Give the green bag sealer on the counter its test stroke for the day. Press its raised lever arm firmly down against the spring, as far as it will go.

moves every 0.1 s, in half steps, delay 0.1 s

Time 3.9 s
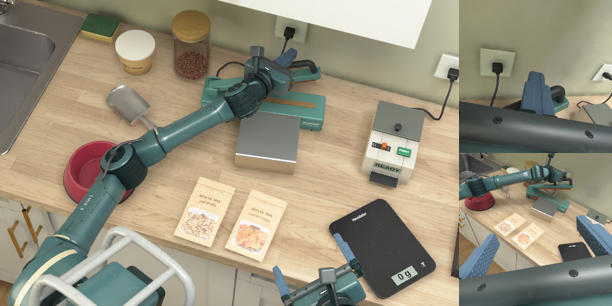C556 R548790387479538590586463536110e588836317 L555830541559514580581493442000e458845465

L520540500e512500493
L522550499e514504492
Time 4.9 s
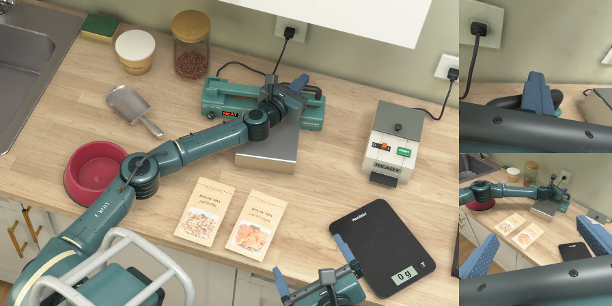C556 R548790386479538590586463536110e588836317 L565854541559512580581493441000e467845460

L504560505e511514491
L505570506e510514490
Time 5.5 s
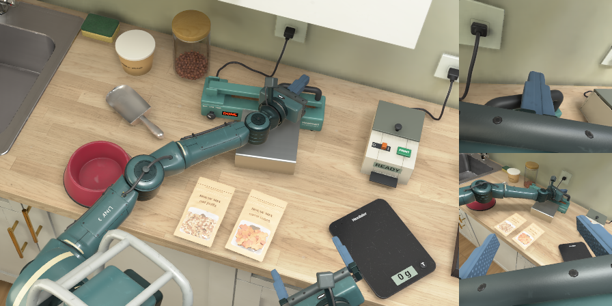C556 R547790385479538590586463536110e588836316 L565853541559510580581493441000e469844459

L504560505
L501546504
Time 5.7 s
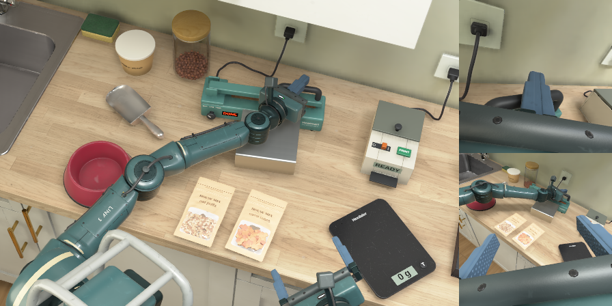C556 R547790385479537590586463536110e588836316 L565853541559510580581493441000e469844459

L496522505
L491498505
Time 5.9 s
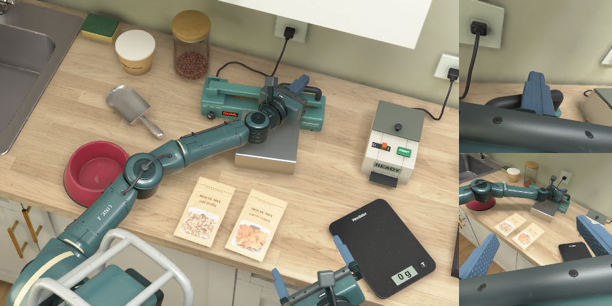C556 R548790386479538590586463536110e588836316 L565854541559511580581493441000e468843459

L484470505
L478448504
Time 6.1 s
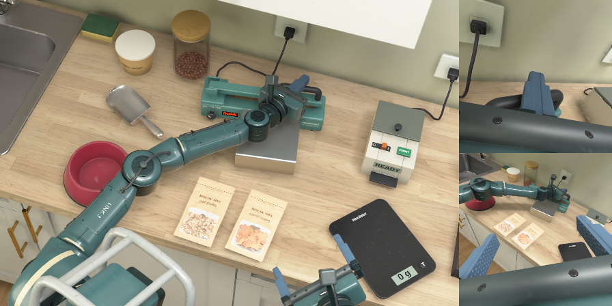C556 R548791386479538590586463536110e588836317 L565853541559513579580493441000e467841460

L478448504
L480452503
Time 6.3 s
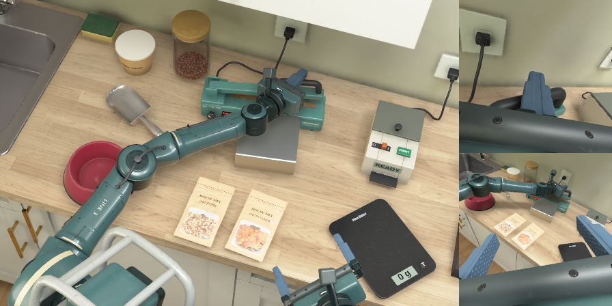C556 R548790386479538590586463536110e588836317 L562846542559513580581492441000e464838462

L477450503
L477448503500500500540
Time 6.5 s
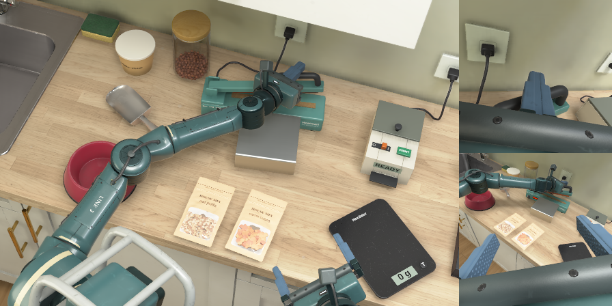C556 R548790387479538590586463536110e588836317 L560841542559514580581492441000e461834463

L479450499500500500540e475464504
L478450491500500500540
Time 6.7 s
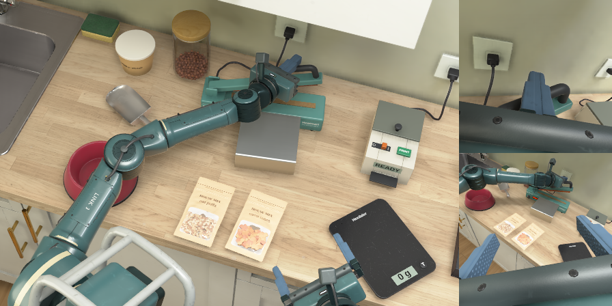C556 R548790387479538590586463536110e588836317 L557835542559514580581492442000e458831464

L474452472500500500540
L463456458500500500540
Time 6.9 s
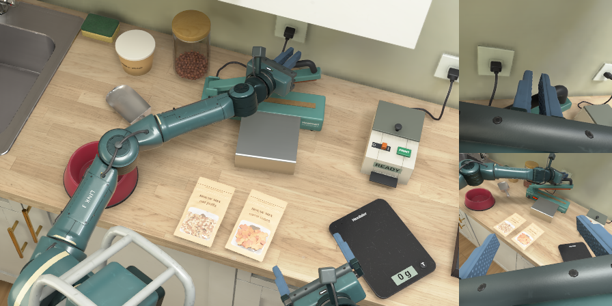C556 R548790387479538590586463536110e588836317 L555829541559513580581492441015e455827464

L458464442500500500540
L453472430498500501540
